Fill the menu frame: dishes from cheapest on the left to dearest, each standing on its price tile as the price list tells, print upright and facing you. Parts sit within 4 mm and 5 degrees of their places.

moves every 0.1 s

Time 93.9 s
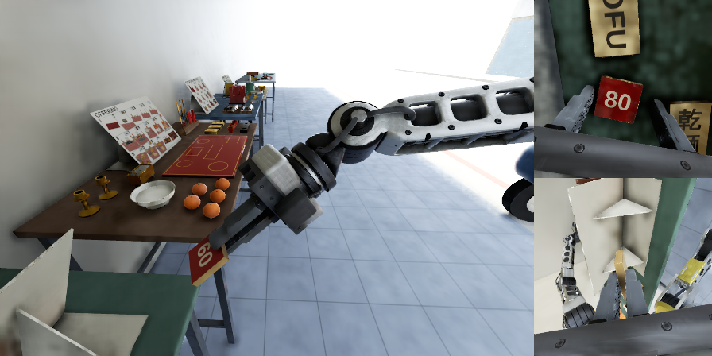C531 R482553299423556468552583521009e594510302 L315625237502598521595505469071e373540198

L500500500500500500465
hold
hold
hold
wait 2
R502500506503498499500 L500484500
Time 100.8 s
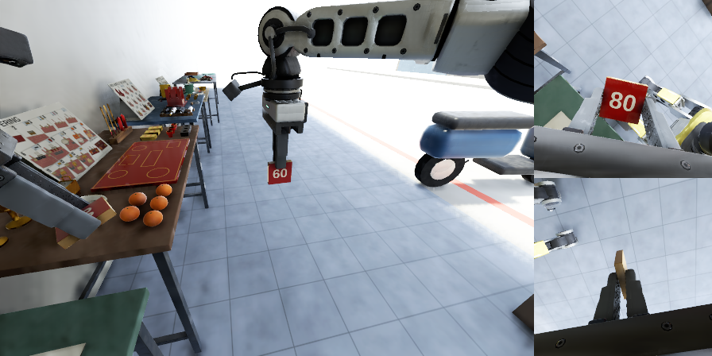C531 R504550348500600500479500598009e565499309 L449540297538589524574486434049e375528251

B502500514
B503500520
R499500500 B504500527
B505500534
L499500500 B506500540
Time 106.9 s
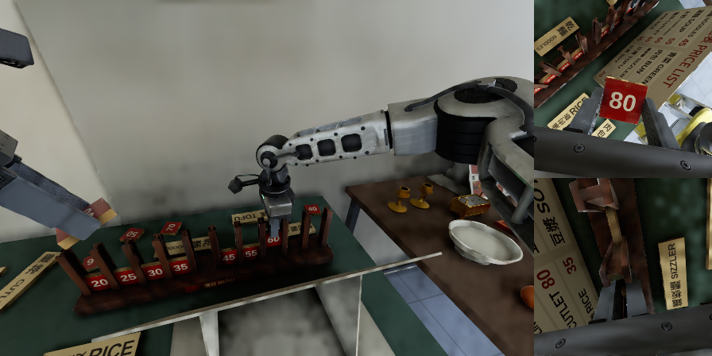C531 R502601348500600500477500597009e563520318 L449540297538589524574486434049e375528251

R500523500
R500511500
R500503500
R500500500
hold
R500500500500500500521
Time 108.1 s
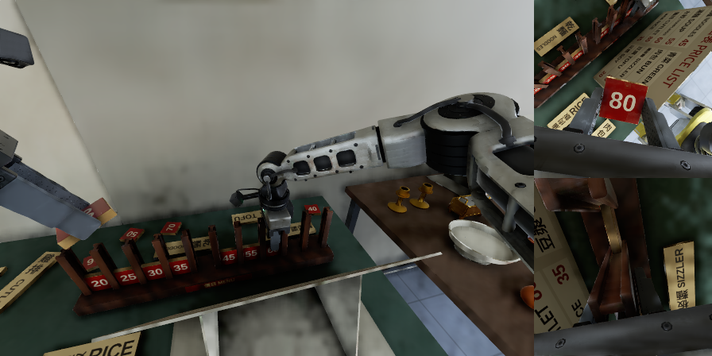C531 R502607348500600500476500597030e562524319 L449540297538589524574486434049e375528251

R500467500 L511501507502499499500
R500453500 L514501509504499499500
R500447500499501500500 L516502511505499498500
R499445499497503502500 L519503513506498497500
R498445498494506504500 L521502514508498497500
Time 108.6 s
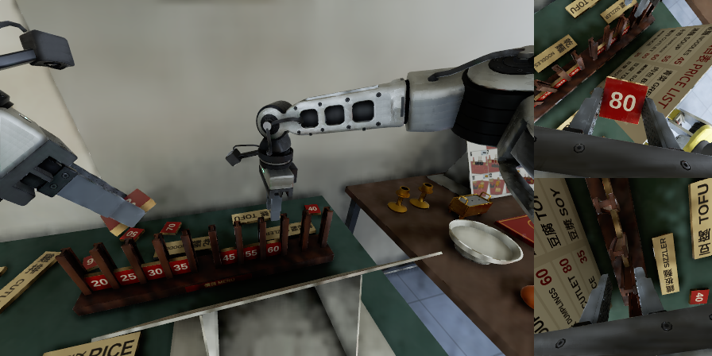C531 R502579348497600497480502598030e565512316 L458541303540585533575490435049e378527257

R496444494490511506500e503482492 L524502516509498497500
R493442489485516508500 L524502517510497496500
R490443485479520510500 L524502516510497496500
R487447481474523511500 L523502516510498497500
R484453477469525509500 L521502515508498497500
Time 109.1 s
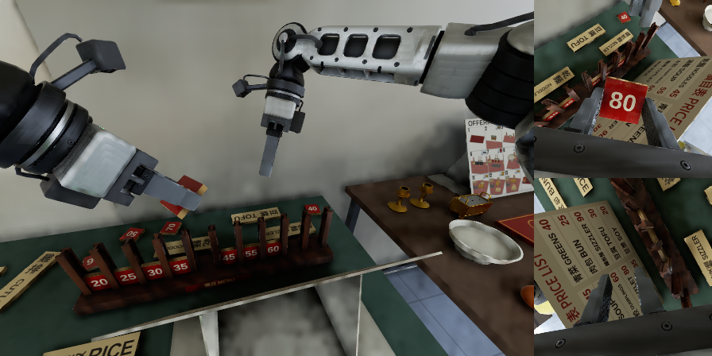C531 R496548340474591467511537592030e566506313 L471542312543576549577497437049e383528265

R481460473466525508500 L519502512507498497500
R479470472465523506500e502507503 L516501510506498498500
R480481472466519503500e504509503 L514501509504499499500
R482493476473514502500 L511501508503499499500
R485502481482509501500 L508501506
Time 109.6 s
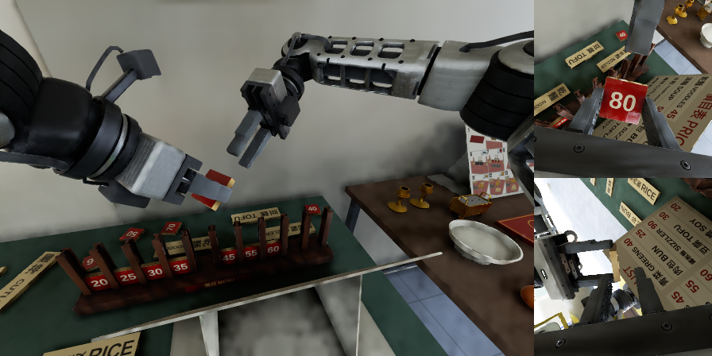C531 R486537326451559436533581549030e567510314 L479543317544570557579500439049e388528272

R488507485491504500500 L505501503501500500500
R490509487
R492509490
R495507493
hold
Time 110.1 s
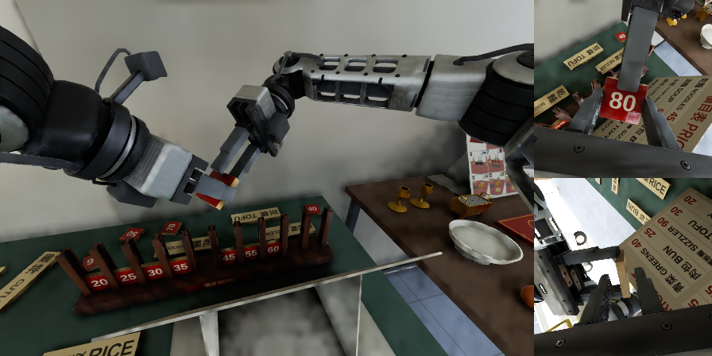C531 R482541320450556434534583544030e568512315 L480543318544569557579500439049e389528273

R499501499
hold
hold
R500500500500500501470
hold
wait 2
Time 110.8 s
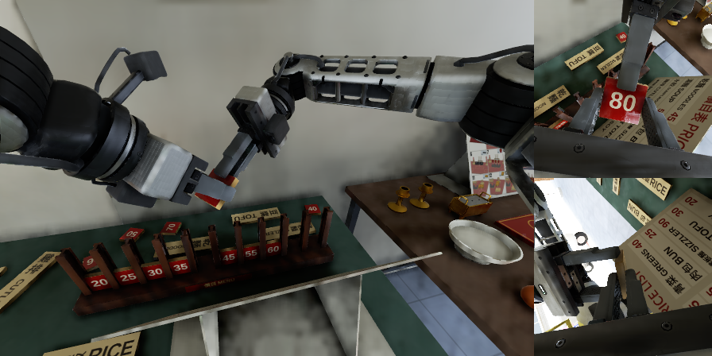C531 R482541320449556435534583544009e569513315 L480543318543569557579501439049e389528273

L500500500499501499500
hold
hold
L500500500500500499517
hold
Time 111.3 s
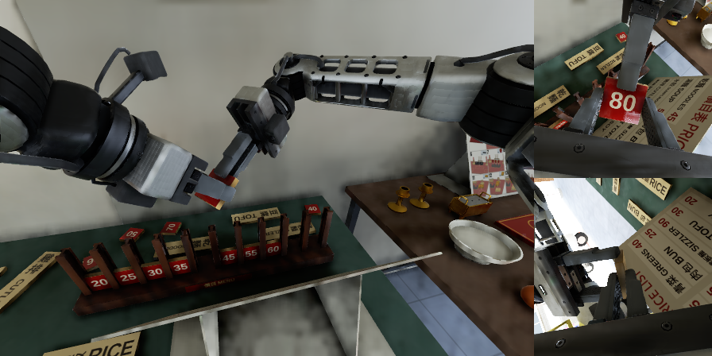C531 R482541320449556435534583544009e569512315 L480543318544569557579501439060e389528273

hold
hold
R501501501 L499498499499500500500
R503506504 L492487493497498500500
R505512507 L482479490495495500500
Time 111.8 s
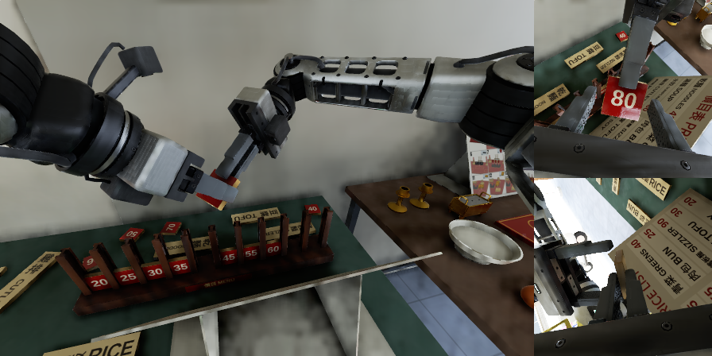C531 R482542321449556435534583545009e569513315 L478541317543570556580499440066e388527272

R507517509502499499500 L463488497490489499500e486492480
R510521512504498499500 L446503508485483499500e481501475
R513523515508497500500 L438515516484481499500e482507475
R517524517512495500500 L438522519485482500500
R521521518516492499500 L439526520487483501500
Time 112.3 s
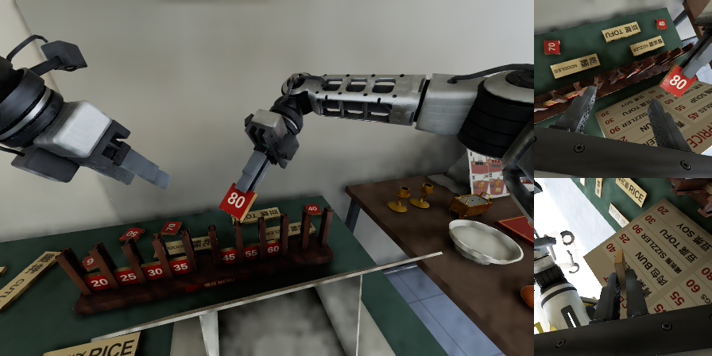C531 R489554328452563439531577556009e570517316 L450543321530583548593485467066e379528259

R523516519519490498500 L440528521488483501500
R524510519520489497500e505489495 L442531521489483501500
R524507517521487496500e505487494 L444533521490483502500
R524504516521486496500e506488494 L445535521491483502500
R523502516520485495500 L446537520492483502500
